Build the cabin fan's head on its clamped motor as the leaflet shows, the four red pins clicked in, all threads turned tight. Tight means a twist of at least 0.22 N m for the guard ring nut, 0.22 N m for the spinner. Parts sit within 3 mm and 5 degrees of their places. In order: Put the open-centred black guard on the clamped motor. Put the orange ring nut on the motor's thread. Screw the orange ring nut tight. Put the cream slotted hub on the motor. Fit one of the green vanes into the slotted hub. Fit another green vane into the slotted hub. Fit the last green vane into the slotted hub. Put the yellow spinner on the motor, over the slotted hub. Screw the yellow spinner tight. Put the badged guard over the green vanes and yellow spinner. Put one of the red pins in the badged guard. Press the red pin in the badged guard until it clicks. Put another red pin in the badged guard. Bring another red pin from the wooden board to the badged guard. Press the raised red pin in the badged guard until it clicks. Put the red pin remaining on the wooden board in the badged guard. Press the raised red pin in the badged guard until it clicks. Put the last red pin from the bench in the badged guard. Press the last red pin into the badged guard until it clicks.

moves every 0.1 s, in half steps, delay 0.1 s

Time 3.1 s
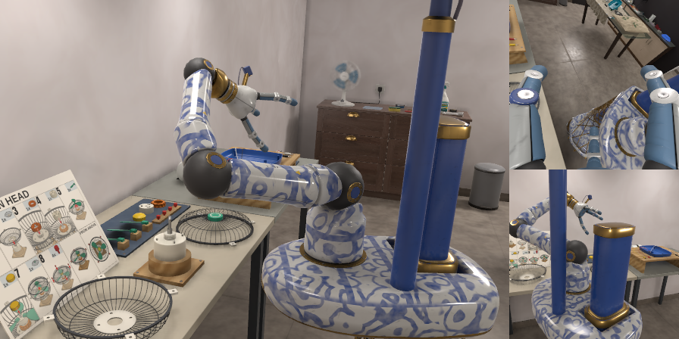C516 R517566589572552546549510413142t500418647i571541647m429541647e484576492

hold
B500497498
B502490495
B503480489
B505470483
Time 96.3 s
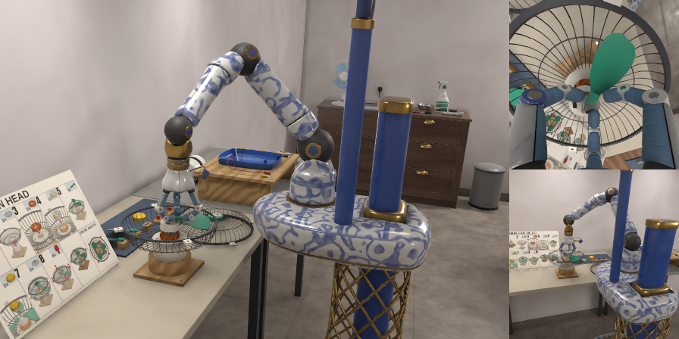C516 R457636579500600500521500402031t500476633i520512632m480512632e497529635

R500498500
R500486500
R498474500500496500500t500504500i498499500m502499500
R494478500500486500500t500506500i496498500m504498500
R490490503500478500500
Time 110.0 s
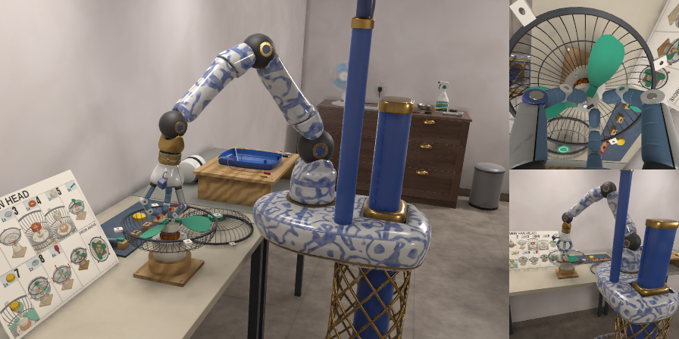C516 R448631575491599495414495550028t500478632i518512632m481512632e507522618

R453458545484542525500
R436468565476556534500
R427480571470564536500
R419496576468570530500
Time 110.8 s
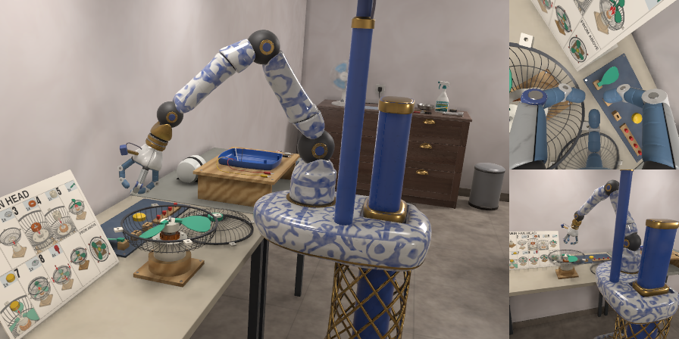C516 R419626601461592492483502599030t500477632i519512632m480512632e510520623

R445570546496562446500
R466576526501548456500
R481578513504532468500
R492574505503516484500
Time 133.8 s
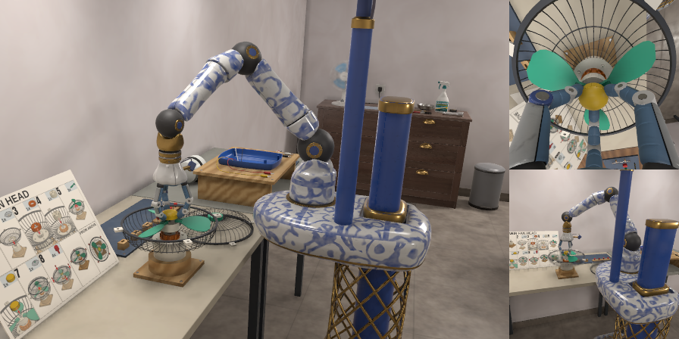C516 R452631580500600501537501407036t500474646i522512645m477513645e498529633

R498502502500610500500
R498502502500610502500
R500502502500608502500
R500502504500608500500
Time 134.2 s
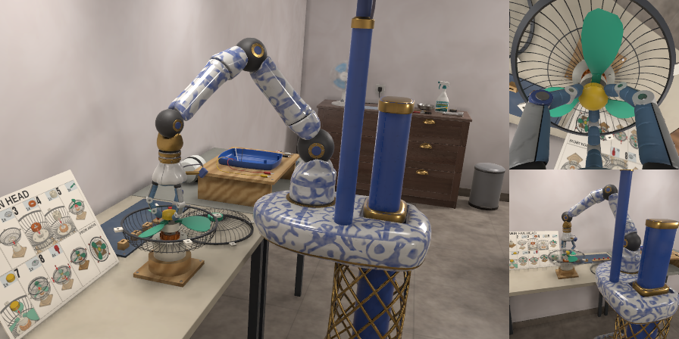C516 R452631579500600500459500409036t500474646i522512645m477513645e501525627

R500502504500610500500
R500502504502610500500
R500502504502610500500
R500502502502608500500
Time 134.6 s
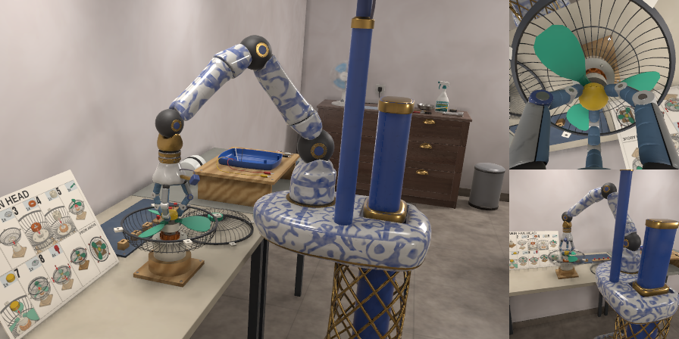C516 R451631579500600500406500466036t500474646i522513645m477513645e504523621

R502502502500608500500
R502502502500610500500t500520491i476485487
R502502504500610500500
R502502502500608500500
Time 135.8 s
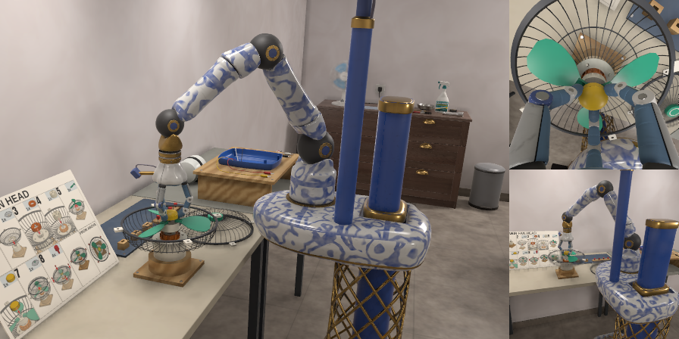C516 R452632580500600500545500589036t500474646i522512645m478513645e512522607

R500498498500554500500t500505498i493496498m506496498
R500496498500524500500t500499500i501500500m500501500
R500496498t500499500i501500500m499500500
Rt500499500i501501500m499500500
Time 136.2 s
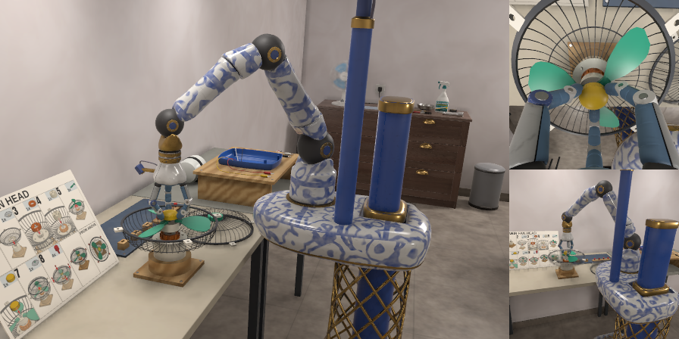C516 R452631580500600501572499569039t500472646i524513646m477514646e513522604

Rt500498500i501501500m498500500
Rt500496499i502502499m497501499
Rm497501499
Rt500498500
R500500502500494500500i502501500m498501500
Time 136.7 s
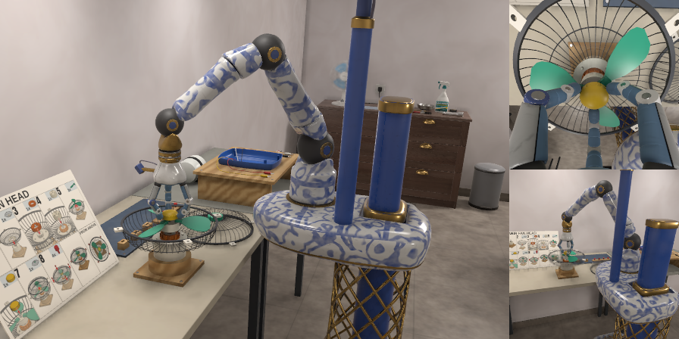C516 R452631580500600501572499569046t500468646i527515645m474515645e513522604

R500500502500458500500t500499501i502501501m498501501
R500500500500416500500i502502501
R500500500500396500500
R500500500500394500500t500499500
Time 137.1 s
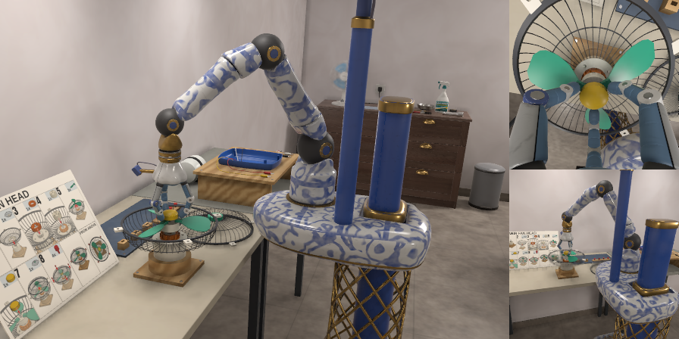C516 R451631580500600501547500588050t500467646i528516646m472516646e512521606

R500498500500394498500
R500498500500394498500
R500500502500394500500
R500500502500394500500
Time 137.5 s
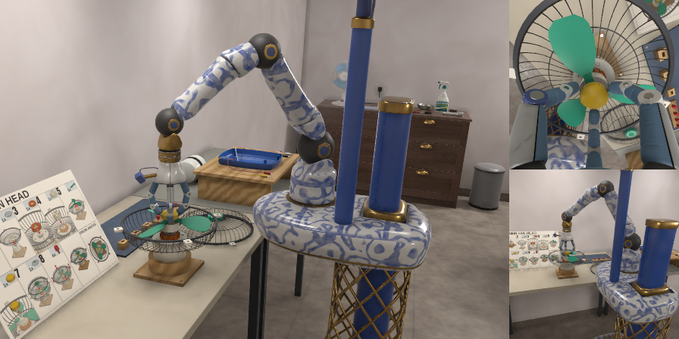C516 R451631579500600500471500596051t500466646i529517646m471517646e510521610

R500500500500394498500
R500500500500394498500
R500500500500394500500e486504529
R500500500500394500500
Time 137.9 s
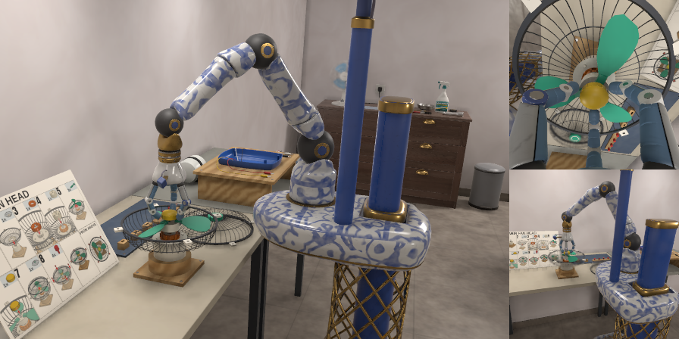C516 R451631580501600501411500546051t500466646i529517646m471517646e508522615

R500500500500394498500
R500500500500394498500
R500500500500394500500
R500500500500394500500
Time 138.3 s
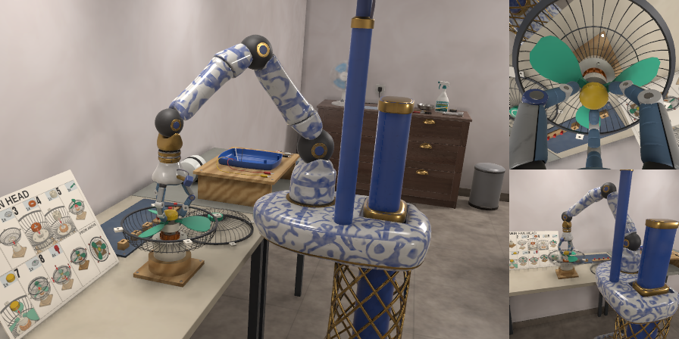C516 R451631580501600501405501470051t500466646i529517646m471517646e505523620

R500500500500394500500
R500500500500394498500
R500498500500394498500
R500498500500394500500
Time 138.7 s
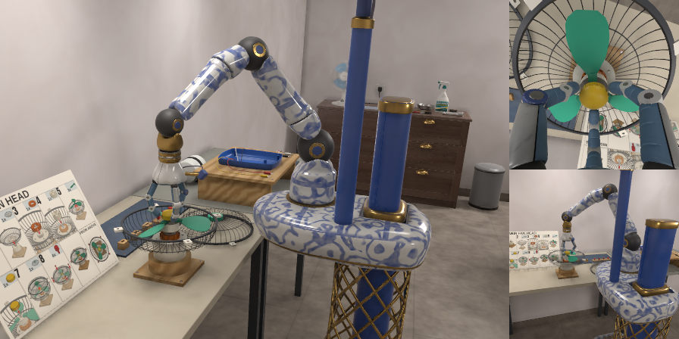C516 R452631580500600501455501411051t500466646i529517646m471517646e502525625

R500500500500394500500
R500500502500394500500
R500500502500394500500
R502500500500396500500e480520531
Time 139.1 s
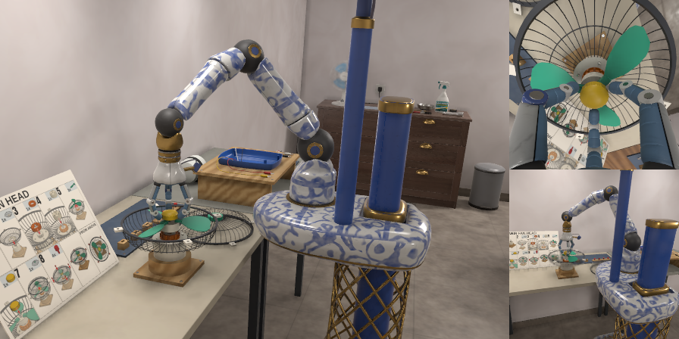C516 R451631580500600501531501405051t500466646i529517646m471517646e499527631

R502500500500404500500
R500500500500420500500t500502500i498499500m502499500
R500500500500448500500t500504500i496498500m503498500
R500500500500474500500t500504500m503498500
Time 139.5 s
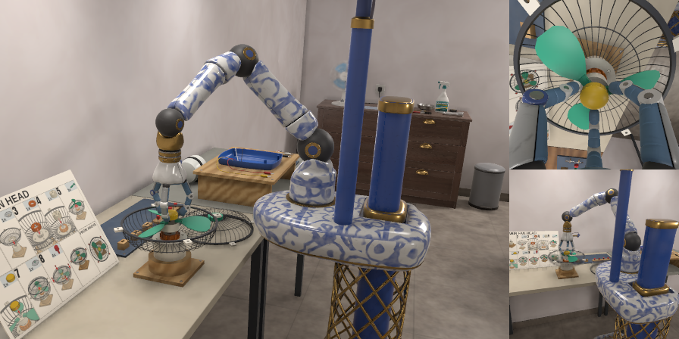C516 R452631580500600501585500448051t500466646i529517646m471516646e495531637

R500500500500490500500t500504500i497498500m503498500
R500500500500504500500t500504500i497498500m503498500
R500500500500544500500t500504500i497498500m503498500
R500500500500584500500t500499500i496498500m501500500
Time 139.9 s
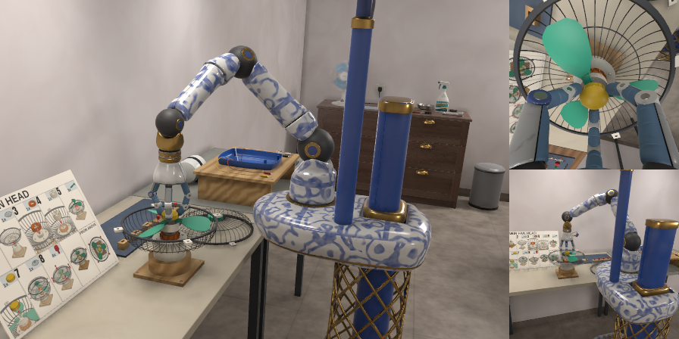C516 R451631580500600501590500457042t500471646i525514646m475514646e495532638

R500498500500604500500t500504499i494497498m506497498
R500498500500606500500t500509497i487494495m512492495
R500498500500606500500t500515495i482491492m517489492
R500498500500608500500t500513495
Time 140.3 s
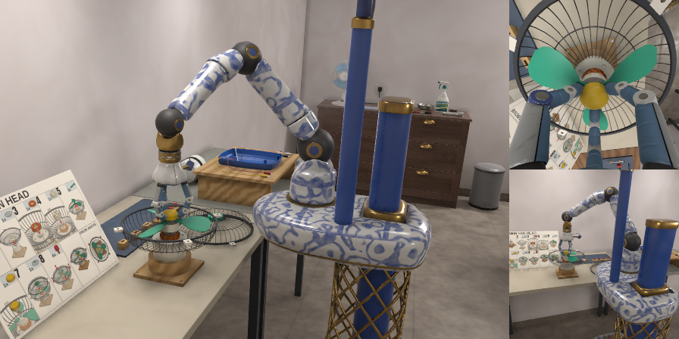C516 R452631580500600501542500409039t500473646i524513646m476515646e498528632

R500496500500608502500
R500496500500606502500
R500496500500606500500
R498496500500606500500
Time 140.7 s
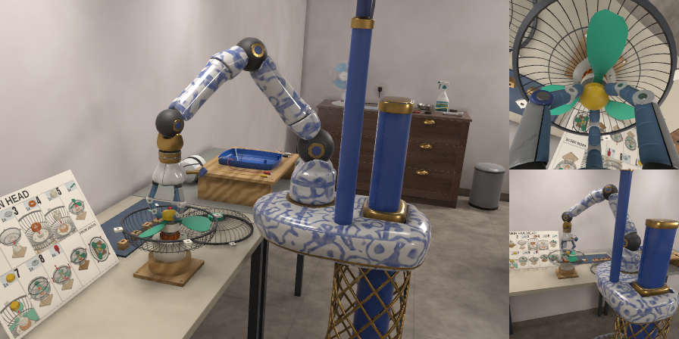C516 R452631580500600501465501406037t500474646i523512646m477514646e502525626

R498496500500606502500
R500496500500608502500
R500496500500608502500e511494483
R500496502500606500500
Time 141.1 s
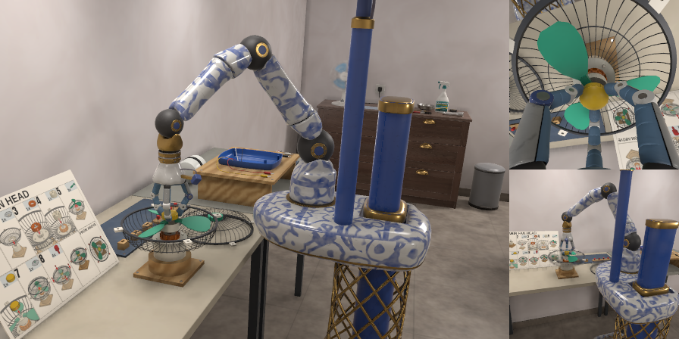C516 R452631580501600500408501460037t500474646i523512646m477514646e505523620

R500496502500606500500
R500496500500606502500
R500496502500606502500
R500496502500608502500
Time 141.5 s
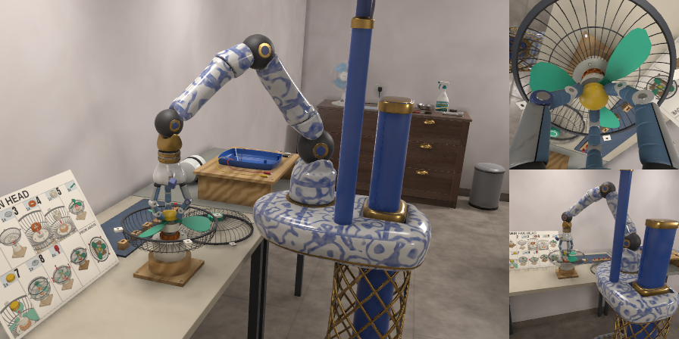C516 R452632579501600500407501537037t500474646i523512646m477514646e507522616

R500496500500608500500
R500496502500606500500
R500496502502606500500
R502496500502606500500
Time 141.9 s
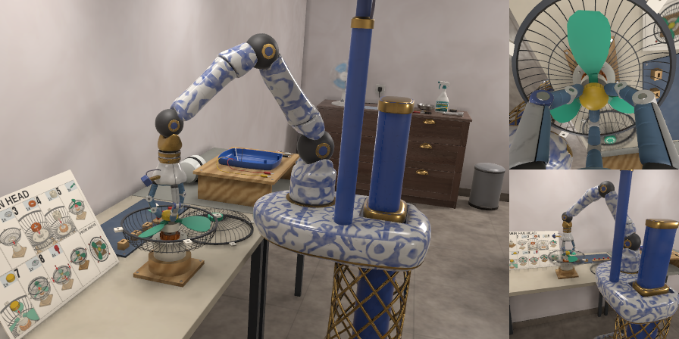C516 R451632580500600499461501592037t500474646i523512646m477514646e509522611

R502494500500606502500i483493493m516491493
R502494500500606502500
R500496500500596500500
R500496500500580500500t500509497i487495495m512493495
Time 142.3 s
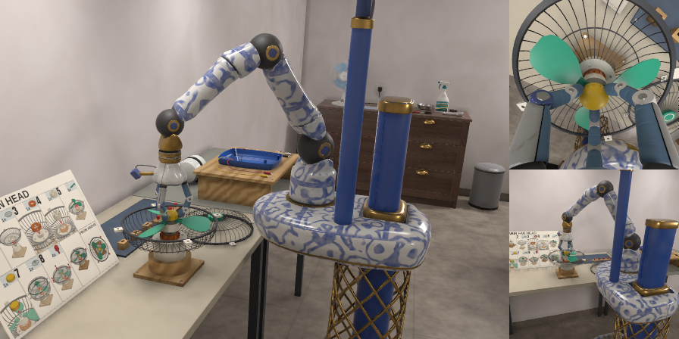C516 R451632580500600500538500592037t500474646i523512646m477514646e512521607

R502494500500552500500t500503499i496498498m504497498
R502494500500524500500t500499500i501500500m499500500
Rt500498500i501500500m499500500
Rt500498500i501501500m498500500
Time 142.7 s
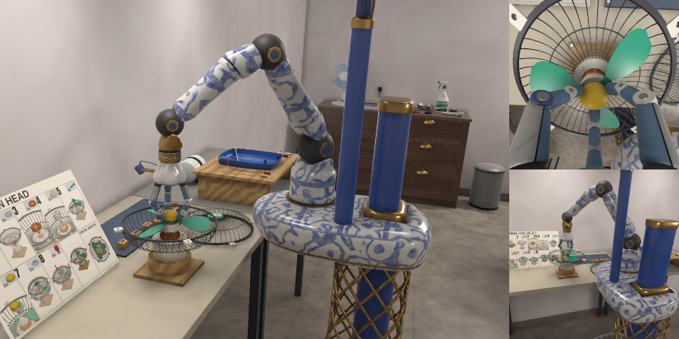C516 R451631580500600500572500569039t500473646i525513647m476515646e513522604

Rt500498500i501501500m498500500
Rt500495500i504503500m496502500
Ri504503500m496502500
Ri503503500
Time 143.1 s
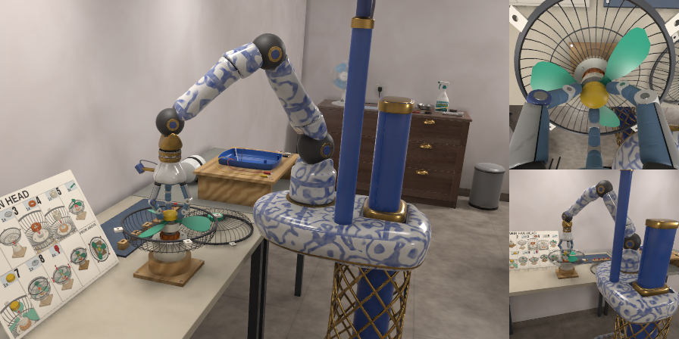C516 R452631580500600500572500569045t500470647i527514647m474516647e513521604

R500500502500494500500
R500500502500458500500i500501500
R500500500502416500500
R500500500502396500500
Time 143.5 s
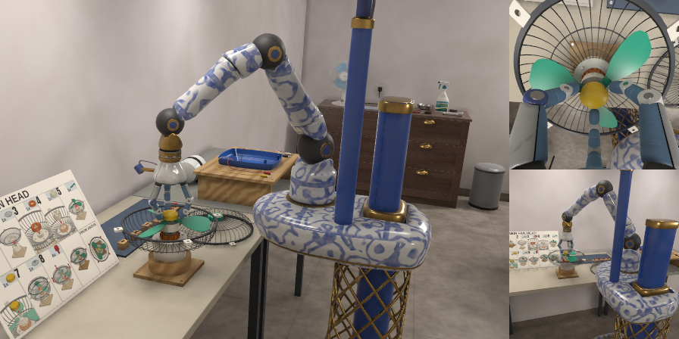C516 R452631580500600500563500578052t500466647i530517647m471517647e513521605

R500500500500394498500
R500500500500394498500
R500500500500394498500
R500500500500394500500
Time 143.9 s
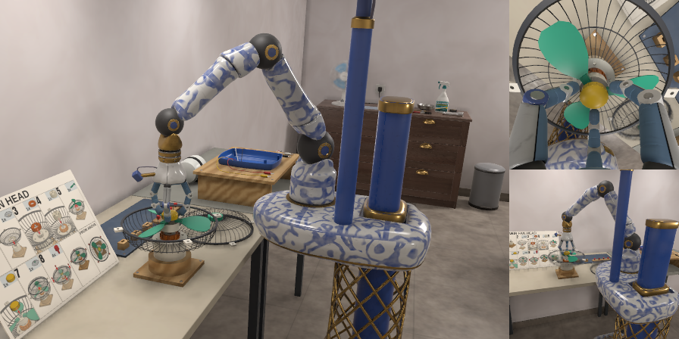C516 R451631580500600501490499599052t500466647i530517647m471517647e511522609

R500500502500394500500
R500498502500392498500e486502529
R500498500500394498500
R498500500500394500500
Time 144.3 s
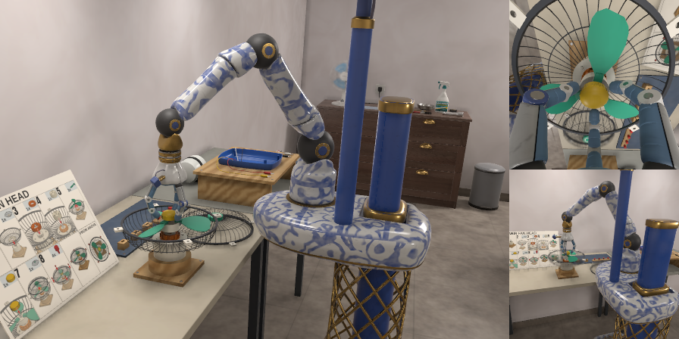C516 R452631580500600501422500562052t500466647i530517647m471517647e508522614

R500500500500394500500
R500500500500394498500
R500500500500394498500
R500500500500392500500
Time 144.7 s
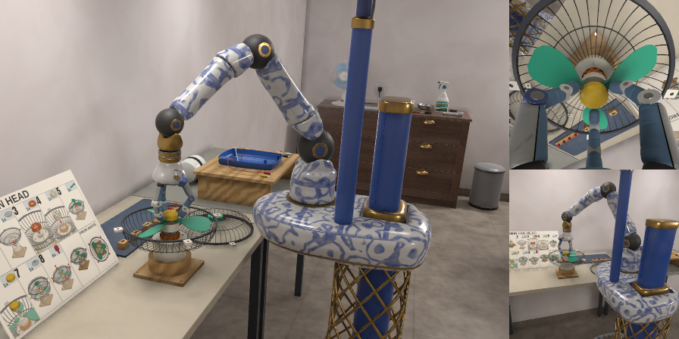C516 R451631580500600501401500488052t500466647i530517647m471517647e506523619

R502500502500392500500
R500500502500394498500
R500500500500394498500
R500500498500394500500
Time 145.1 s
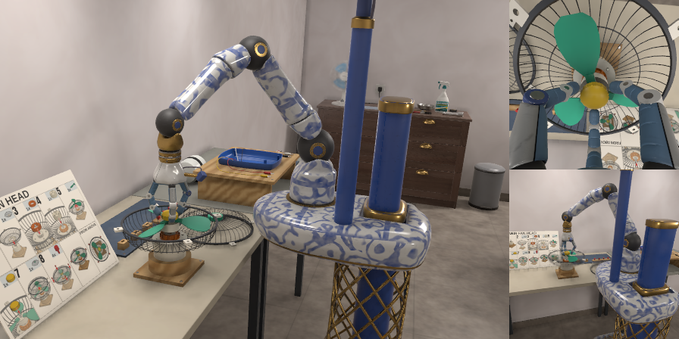C516 R452631580500600501439501421052t500466647i530517647m471517647e503524624

R502498500500394500500e482512531
R500500500500394500500
R498500500500394500500
R500500500500394500500
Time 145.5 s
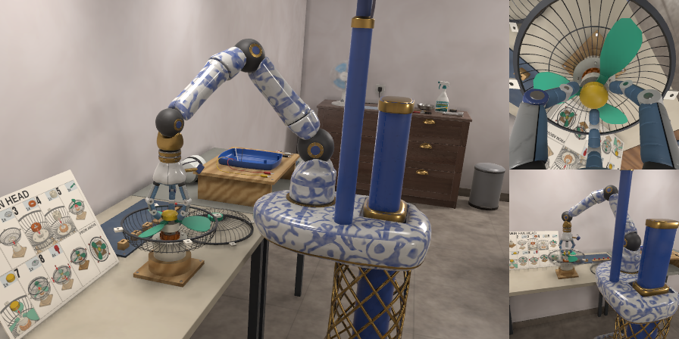C516 R451631580500600501514501401052t500466647i530517647m471517647e499527630

R500498500500396500500
R502500502500404500500
R500500500500418500500t500503500i497498500m502498500
R500500500500446500500t500505500i495497500m504497500
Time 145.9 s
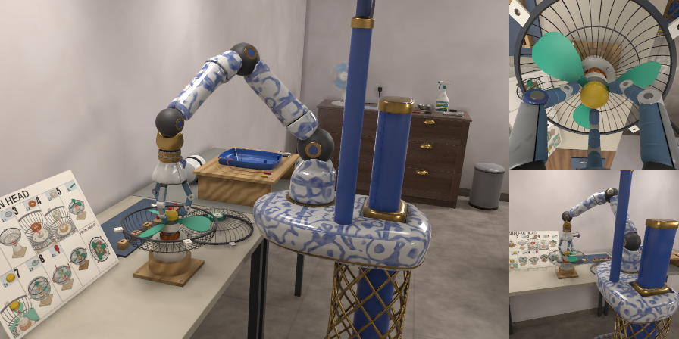C516 R451631580500600500578501438052t500466647i530517647m471517647e496530636

R500500500500474500500t500505500m504497500
R502500500500490500500t500505500i495497500m504497500
R500500500500506500500t500505500i495497500m504498500
R500500500500544500500t500501500i498499500m505498500
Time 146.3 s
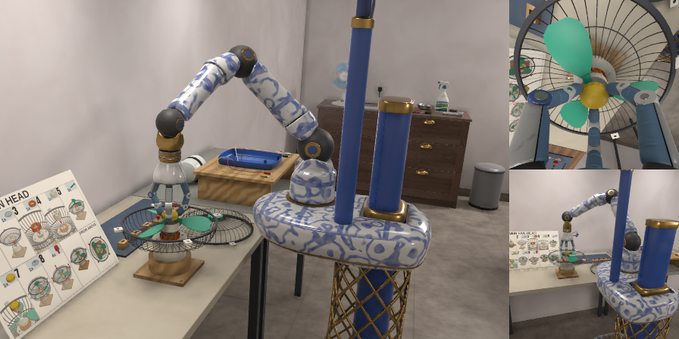C516 R452631580500600500592500461042t500471647i525515647m474514647e495531638

R500500500500584500500t500503499i495497498m505497498
R502500500500604500500t500508496i487493494m511493495
R500498500500608500500t500514494i481490491m516489492
R500498500500608500500t500515494m516489492
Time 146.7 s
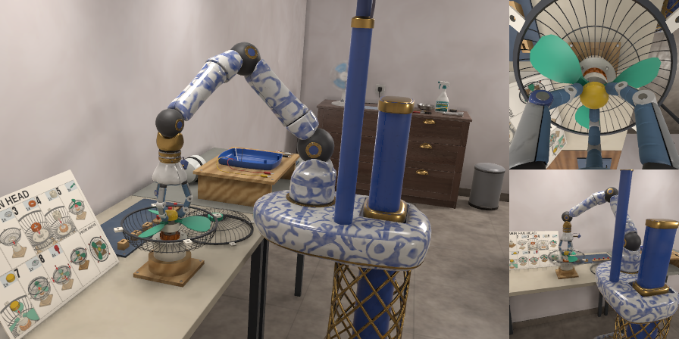C516 R451631580500600501561501420039t500473647i524513647m477514646e497528633

R500496500500608500500t500514495e514490477
R500496500500606500500
R500496500500606500500
R500496500500608500500
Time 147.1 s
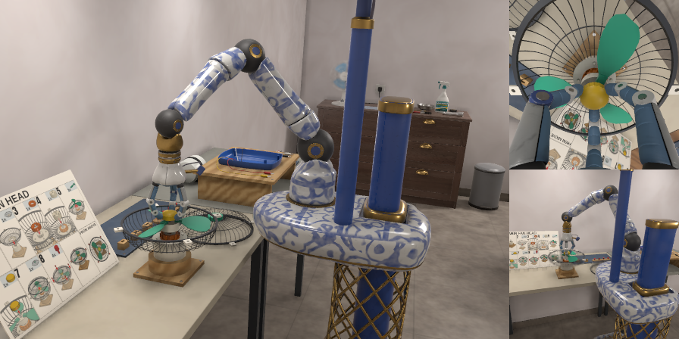C516 R451632580500600501485501401037t500474646i523513646m477513646e501526628

R500496500500608500500
R500496500500606502500
R500496500500606502500
R500494500498608500500
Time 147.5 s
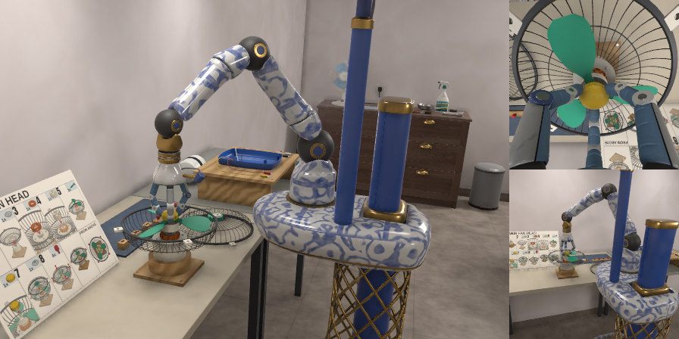C516 R451632580501600501419501441037t500474646i523513646m477513646e504524622

R500494500498608500500
R500496500500606502500
R500496500500606502500
R500494500500608502500
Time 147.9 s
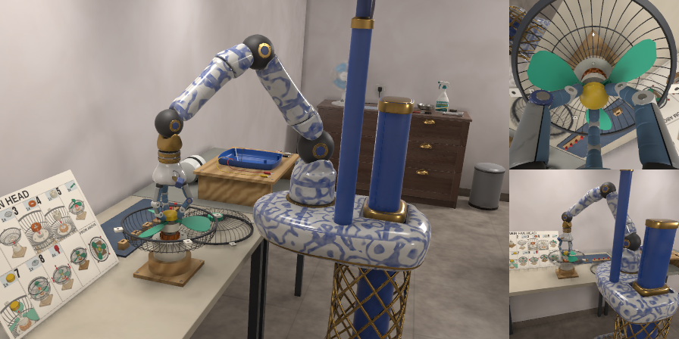C516 R452632580501600500401501517037t500474646i523513646m477513646e507523617

R500494500500608502500
R500494500500606502500
R500494500500606500500
R500494500500608500500
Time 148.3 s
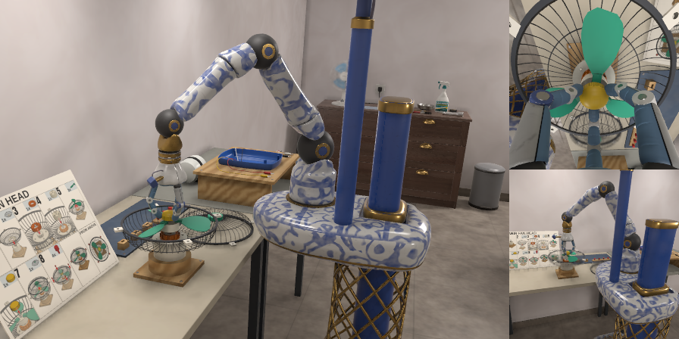C516 R452632580500600500443500582037t500474646i523513646m477513646e509522612

R500494500500608502500
R500494500500608502500e511496485
R500494500500604502500
R500494502502596502500m516488492
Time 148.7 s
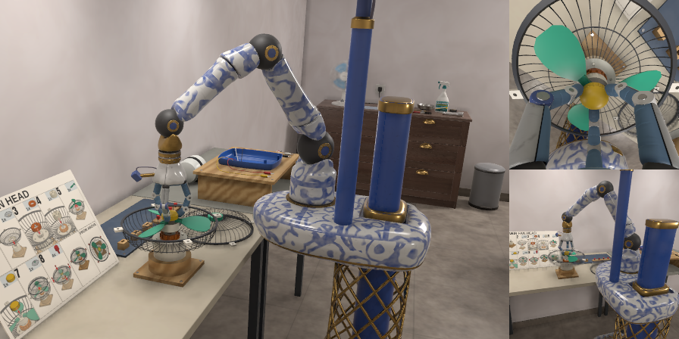C516 R451632580500600500520500598037t500474646i523513647m477513646e511522608

R500494500502582500500t500510496i487492494m512491494
R500494500500552500500t500503499i495497499m504497499
R500494500500524502500t500499500i501500500m500501500
Rt500499500i501500500m499501500
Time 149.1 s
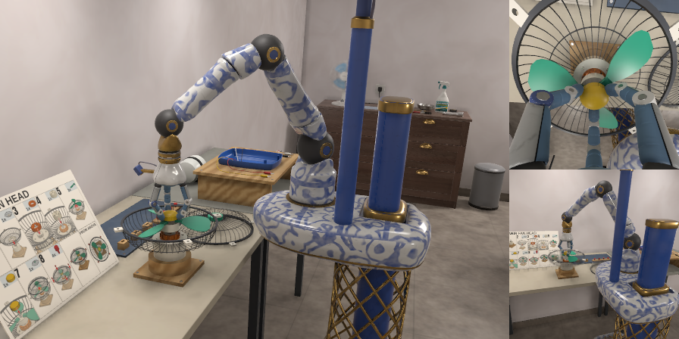C516 R451632580500600500570500571038t500474646i523514647m476513646e513522604

Rt500498499i501501499
Ri501501499m498500499
Rt500495500i504503499m496502499
Ri505502500m496502500
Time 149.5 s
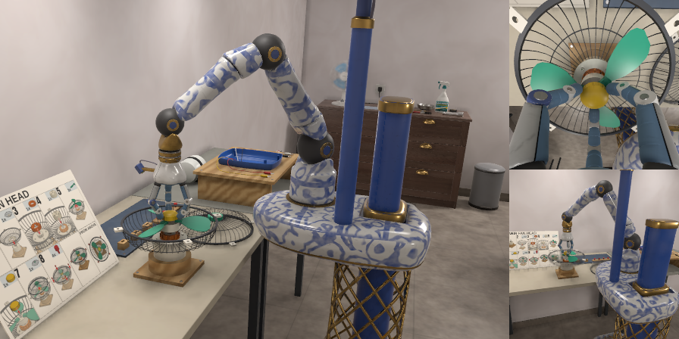C516 R451631580499600500572500569043t500471646i525515647m474515647e513521604

R502500502500498498500t500496501i504502500
R502500502500464498500i502500500m499501500
R500500500500422500500
R500500500500400500500
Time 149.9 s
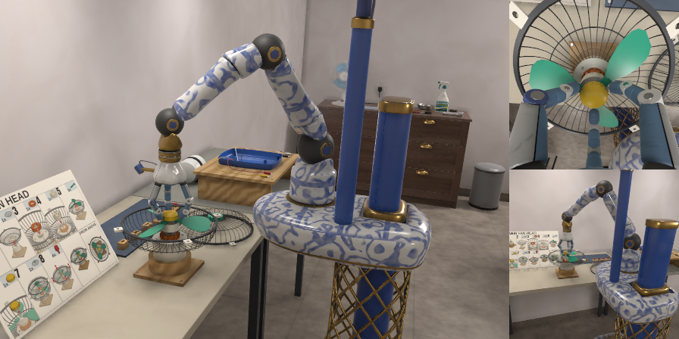C516 R452631580500600500565500576052t500467647i530517647m470517647e513522605

R500500500500394500500
R500500502500394500500
R500500502500394498500
R500498500500392498500
